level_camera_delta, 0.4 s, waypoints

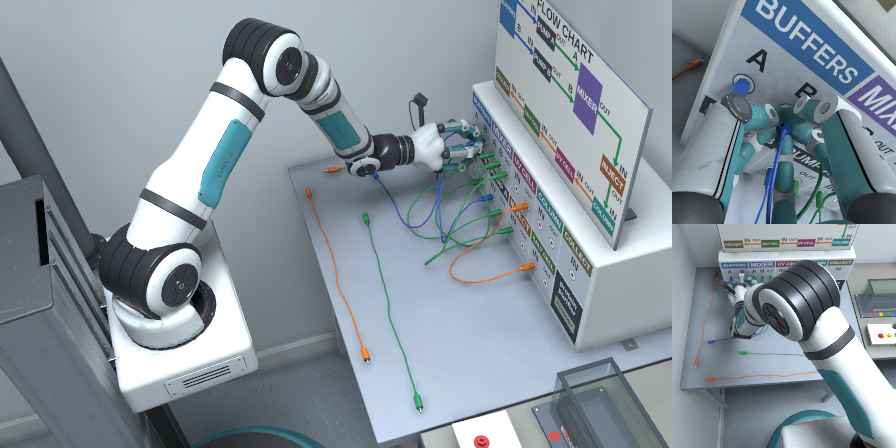R 188 1007 1173, 94 20 27, 20 30 -93, 6, tips 0 -11 142, 11 -3 143, 6 9 142, -6 9 142, -10 -4 142. Camera 1170, -7 72 69, 99 10 0

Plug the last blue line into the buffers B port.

R510500503500500500516t500524482i467511469m480473470r520472470l533512469
